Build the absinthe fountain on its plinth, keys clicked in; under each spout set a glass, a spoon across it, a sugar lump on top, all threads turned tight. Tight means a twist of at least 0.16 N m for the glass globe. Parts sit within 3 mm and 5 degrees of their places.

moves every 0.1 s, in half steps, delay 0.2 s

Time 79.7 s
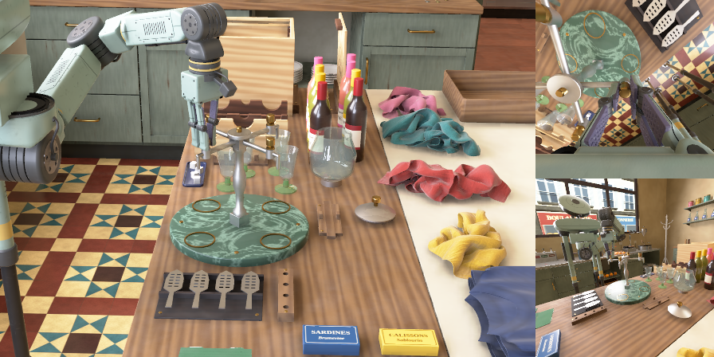C525 R469654628500600500429500430016e402619683

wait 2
R502506502
R502500502
R502494502
R502490500
R500490500
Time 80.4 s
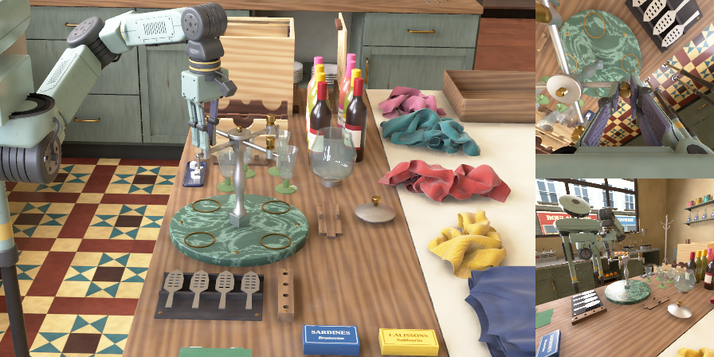C525 R469654629500600500429500430016e402619683

hold
hold
R500502500
R500506500500500500514
R500506500
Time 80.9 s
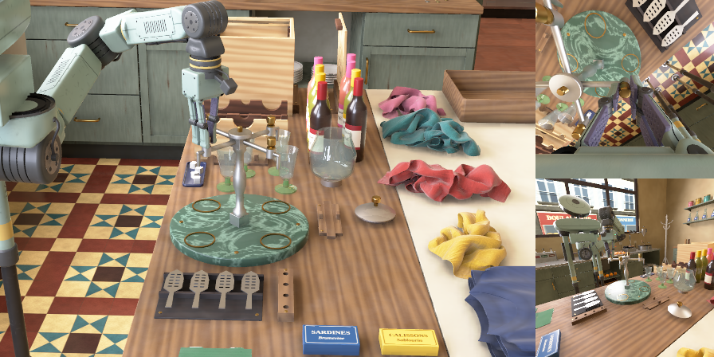C525 R469653629500600500429500430016e402619683

hold
hold
hold
hold
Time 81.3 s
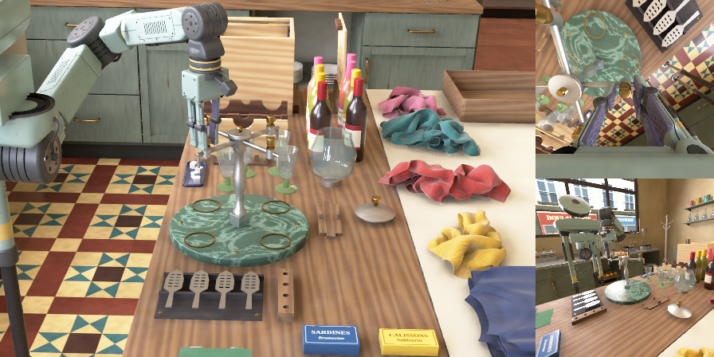C525 R469654629500600500429500430030e402619683

R500488500
R500476500498502500500
R495466503497510495500
R489464508491518491500
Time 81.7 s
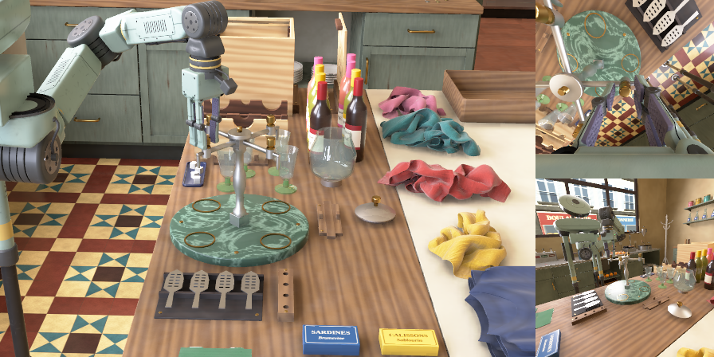C525 R469651629500600499428499430030e402618683

R472476526477518480500e427544530
R457494544464510472500e377572541
R444516563471494476500e352564529
R445536571489484490500e370534507
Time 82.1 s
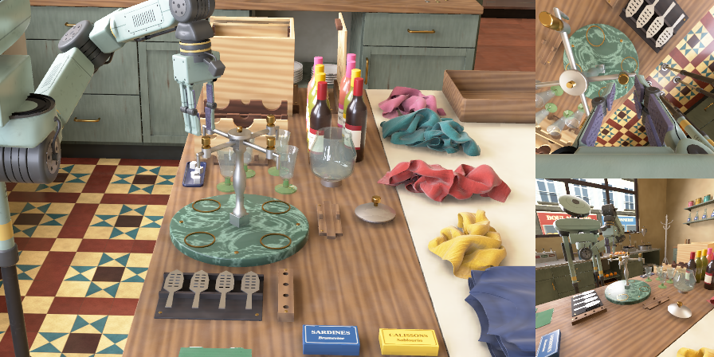C525 R464647634512598484421500438030e388627688

R451558572510484512500e416502494
R455570570526488526500e459478488
R464570565528492528500e474456482
R473564559523496524500e478458483
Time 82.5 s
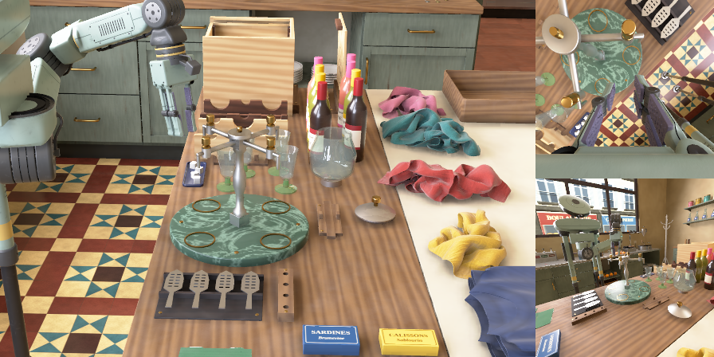C525 R453657648511599488428500431030e369629688

R483546546514500514500
R494528529
R500510514
hold
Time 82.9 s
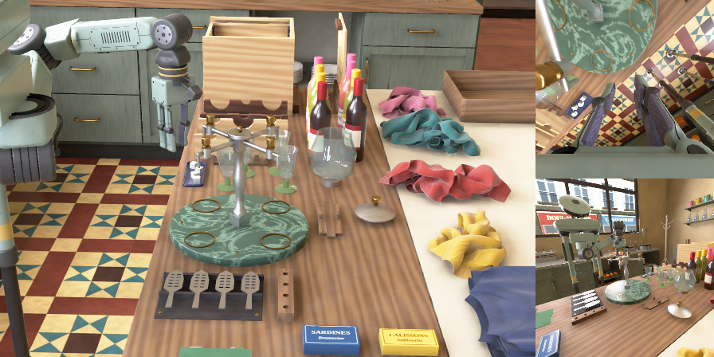C525 R449667658500600499429499430030e365625686

R500500500
hold
hold
B501503500
B501509500
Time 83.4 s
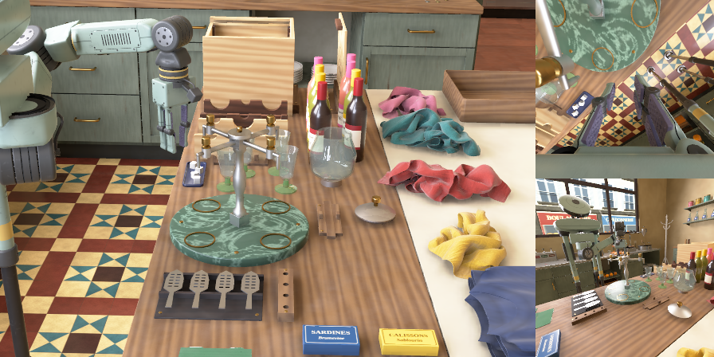C525 R449668659500600499429499430030e365626686

B502515500
B503521500
B505527500
B505532500
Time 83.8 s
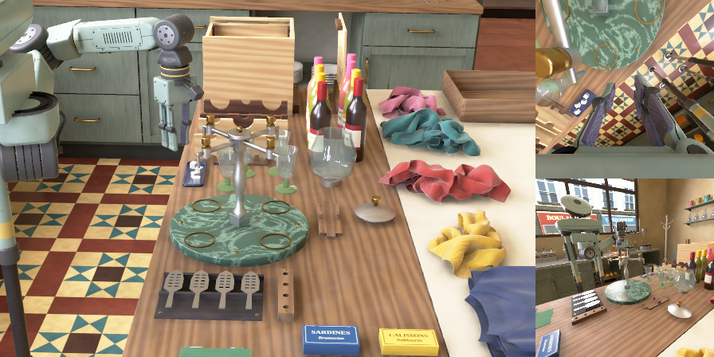C525 R450668664500600499429500430030e366626691

B506536500
B506538500
B507540500
B507542500
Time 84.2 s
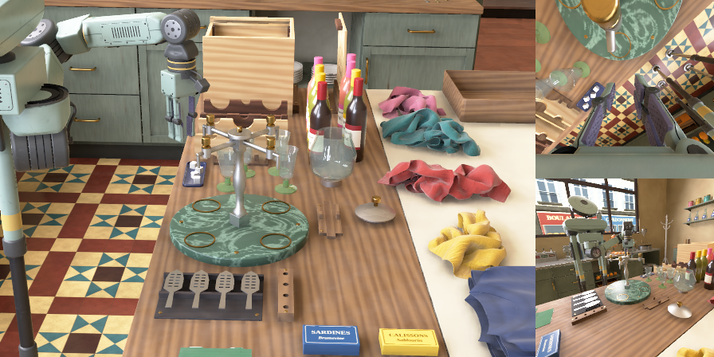C525 R453668679500600499429499430030e369626706

B507543500
B506543500
B506540500
B506537500
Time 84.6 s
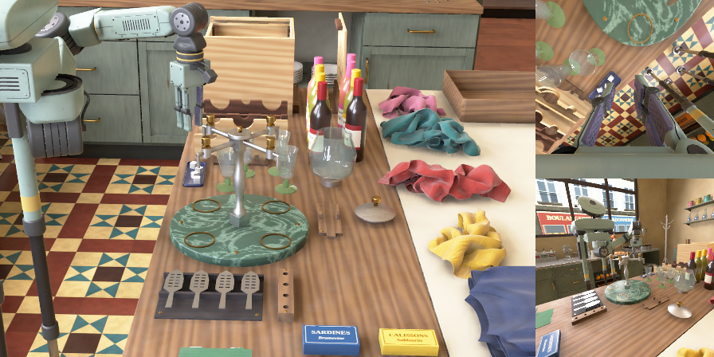C525 R456668697500600499429499430030e372626724

B505533500
B505530500
B504525500
B503519500
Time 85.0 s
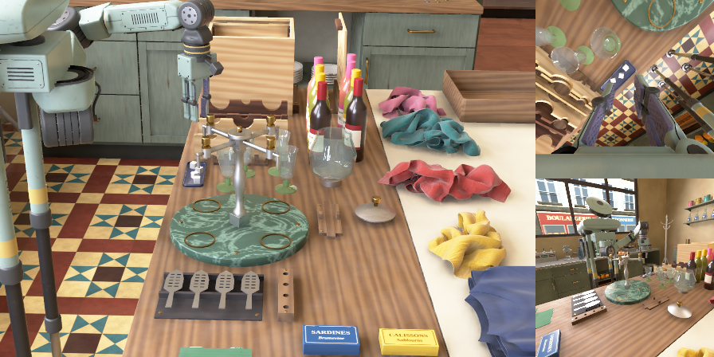C525 R458668712500600499429499430030e374626739

B502513500
B501506500
hold
hold
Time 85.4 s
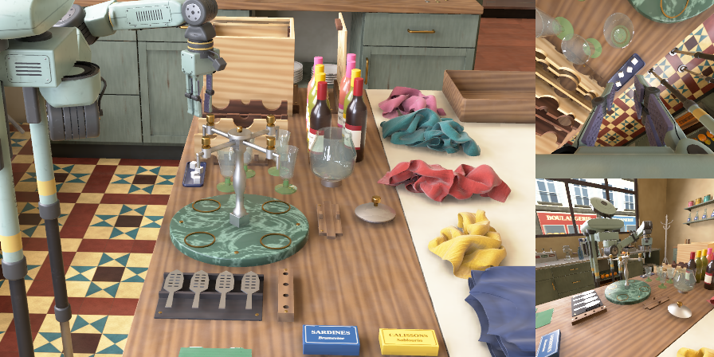C525 R459668718500600499429499430030e375626745

R510506503500504500540
R525516510500510500540
R550526515498516498540
R572532519495516495540
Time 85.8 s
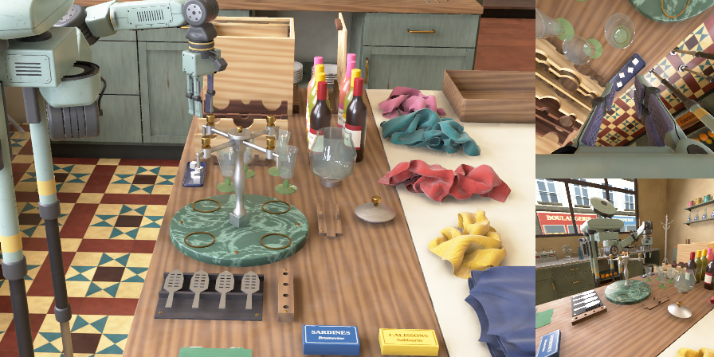C525 R461669718500600499427499432036e377627745

R593530514493506493540
R606522507493490493540
R612508496493472493540
R611496488497458493540
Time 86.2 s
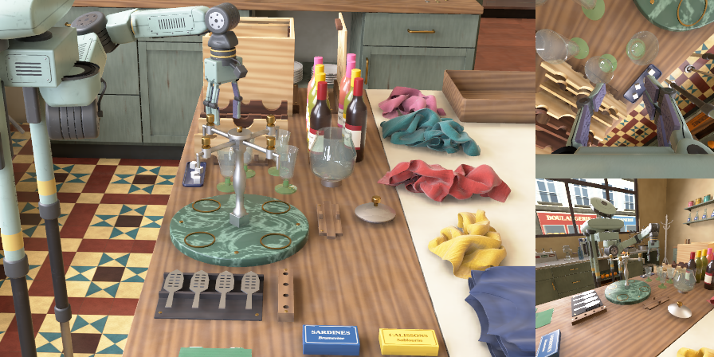C525 R479675721503600494424499435070e392631748

R610488482501446496500
R606484477502438498500
R606480477504436503500
R608480479505434507500
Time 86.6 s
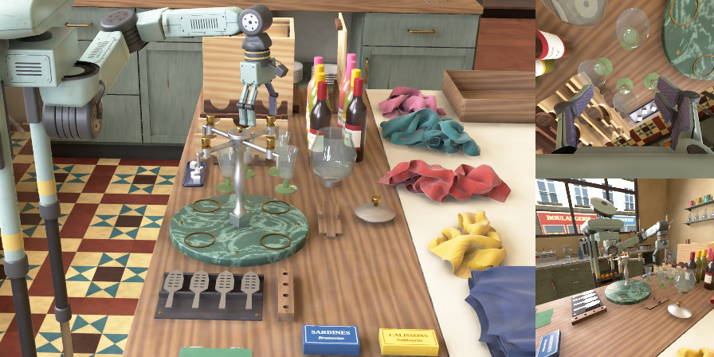C525 R502674718507600495451499413105e411626744

R608486481505434509500
R607490485503436508500
R609498490501436506500
R606508495501438504500
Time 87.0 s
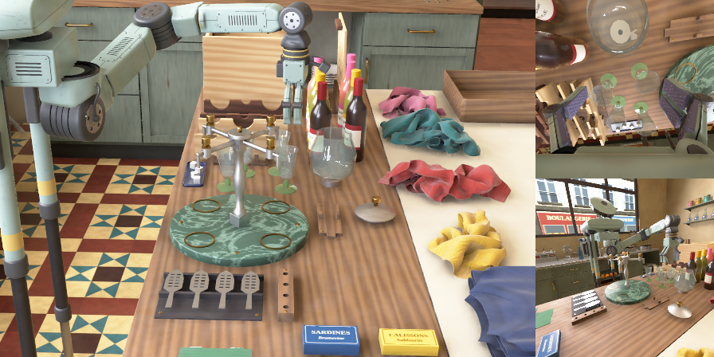C525 R524671714501600499496499400110e436621732

R591516499502438500500
R566522502502444498500
R536518503503458496500
R516512502503474496500
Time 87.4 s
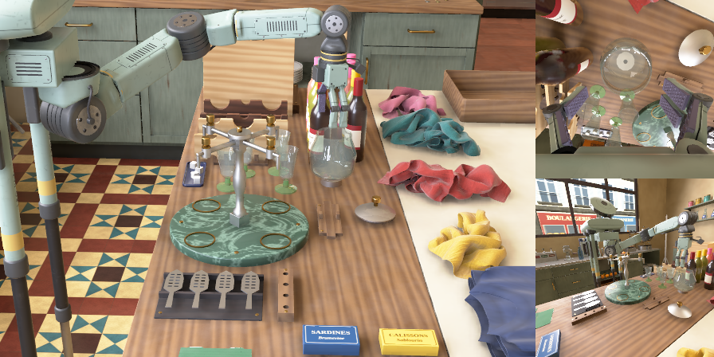C525 R543674714499600499538500408110e454625719

R504506503502488498500
R502502500
hold
hold
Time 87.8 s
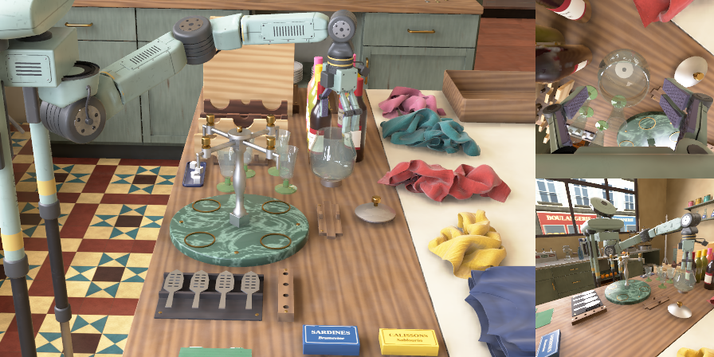C525 R545676714500600500549500413110e456626718

hold
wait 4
R494516499
R488534498498498500500
R490544499
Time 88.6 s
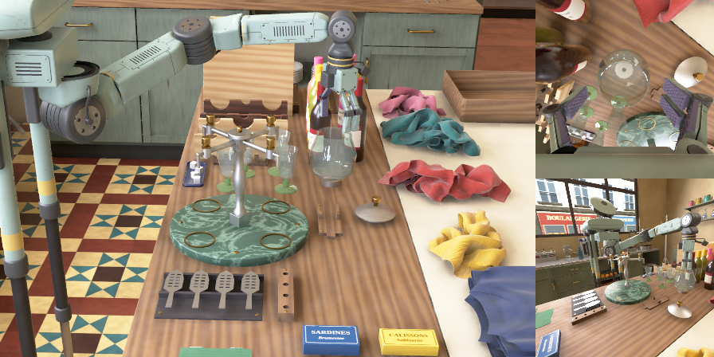C525 R545676714500600500549500413110e455626719

R498540500
R500526500
hold
hold
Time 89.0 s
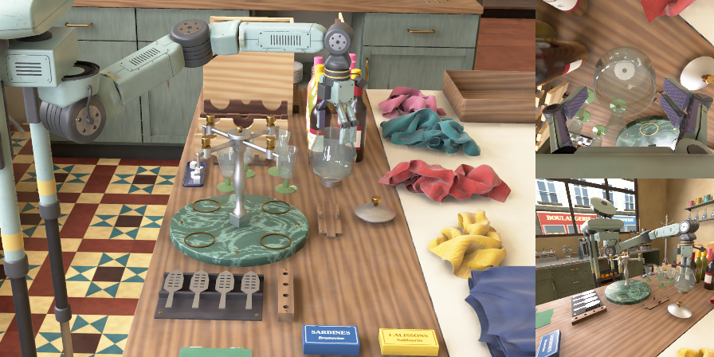C525 R543684714500600499550500413110e454629722

R500500500500500500471
hold
R500500500
hold
hold
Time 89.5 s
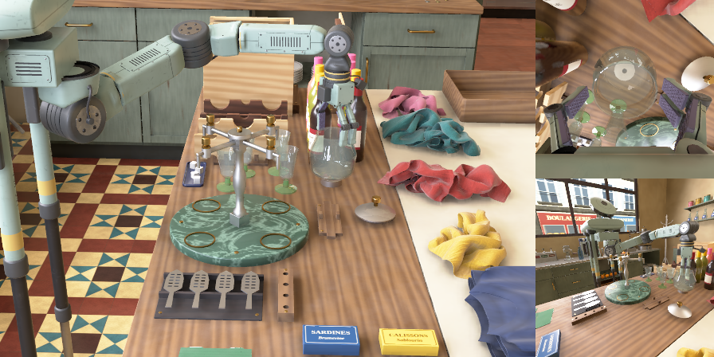C525 R543684714500600499550500413103e454629722

hold
hold
hold
hold
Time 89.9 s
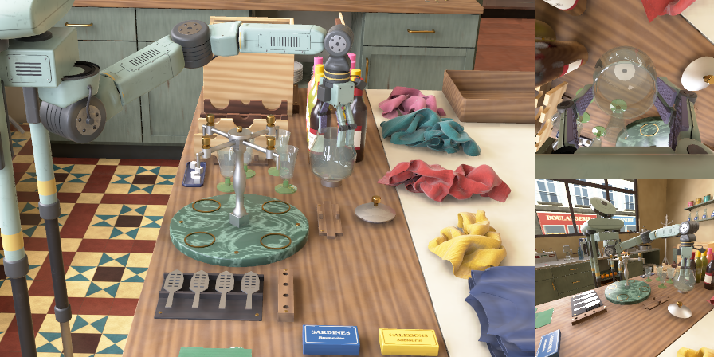C525 R543684714500600499550500413092e454629722

hold
R500488498
R500472498
R497444492500502498500
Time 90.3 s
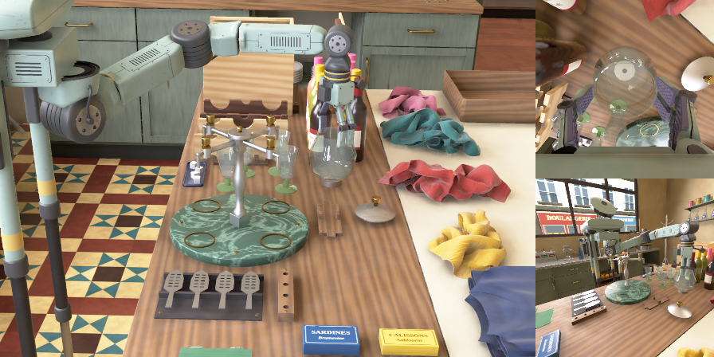C525 R543684714500600499550500413092e454629722

R491422480
R485416461
R484418445500498500500
R484424431500492500500
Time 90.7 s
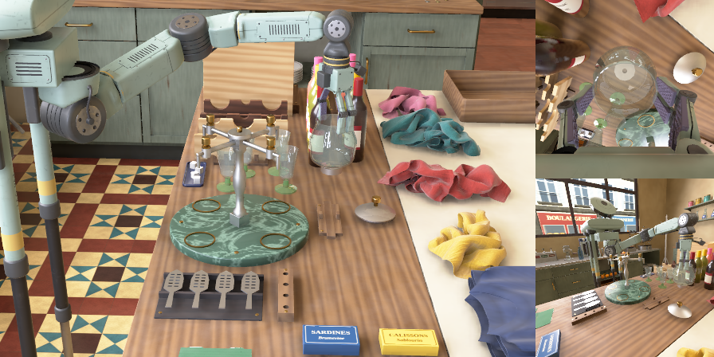C525 R542670710501600500549499413092e453622720

R484432427500488502500
R486436417500486502500
R488442417500484500500
R490444418500480500500e512484471
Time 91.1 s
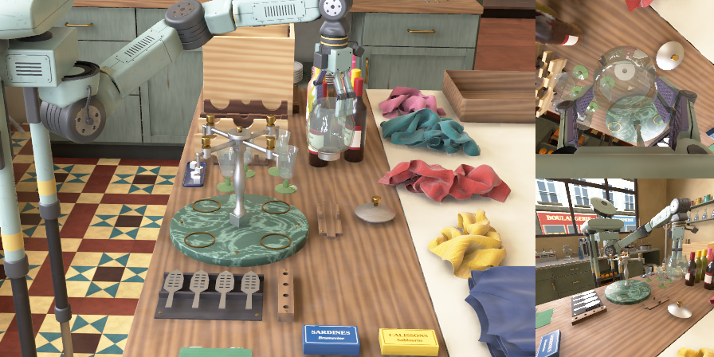C525 R539656694500600500555500417092e453614714

R486444415500478500500e517488470
R484446413500476500500e513480464
R482446416500476500500e508472461
R476446418500474500500e511484467
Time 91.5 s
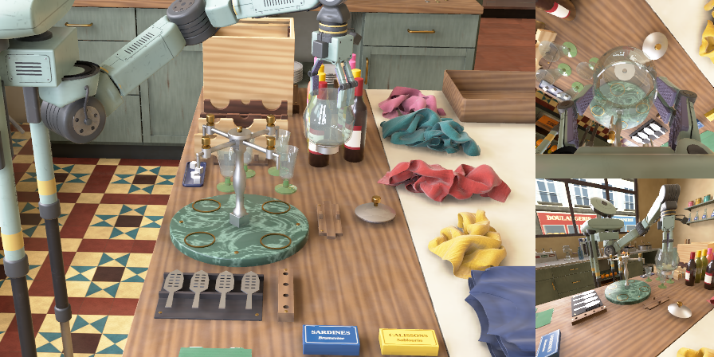C525 R536644676500600500568500427092e455609707

R472444417500472500500e507484469
R463448424500472500500
R452446428498470500500e493474479
R439448436498470500500e491484493
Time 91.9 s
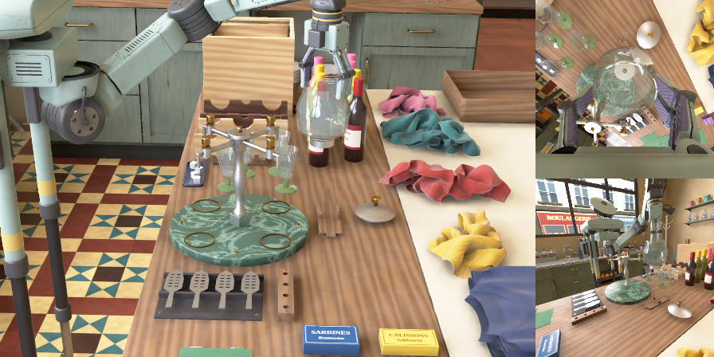C525 R530634659500600501581500441092e456605700

R429450445500470502500e492492501
R417456458500472502500e486494514
R409462471500476502500e478494525
R405470486500480502500e473496534
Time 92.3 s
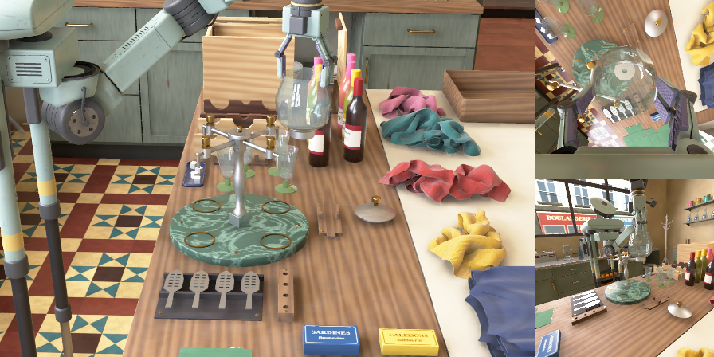C525 R515624647500600500592500460092e454602701

R402476492500482502500e468496538
R407484499500488502500e464496537
R413490501500492502500e465496535
R435496503
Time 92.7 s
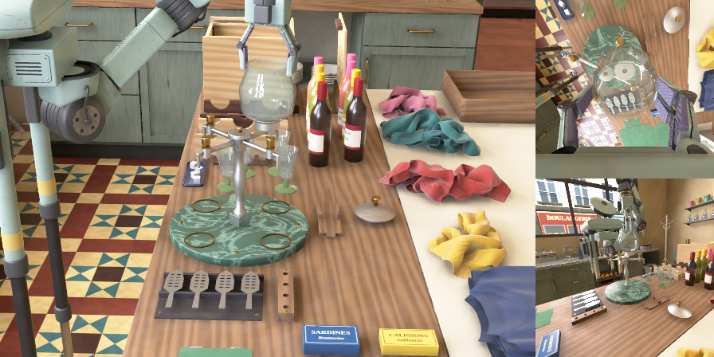C525 R496619645501600500596499472092e447601708

R459498502
R482500501
R494500501
hold
